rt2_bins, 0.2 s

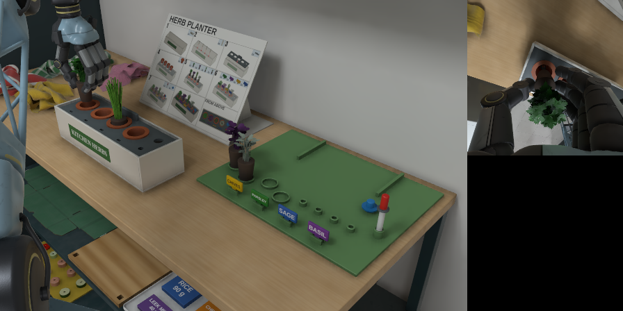R 845 394 166, -3 -6 -100, -7 -100 6, 37, tips 0 -32 176, 30 27 178, 0 28 178, -30 27 178. Base. Camera -190 -374 662, 81 27 -51, 31 -95 0

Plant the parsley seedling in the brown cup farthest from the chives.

0 129 127 114 129 123 128 219 128 128 128 128 128 128 128 128 128 128 128 128 128 128 128
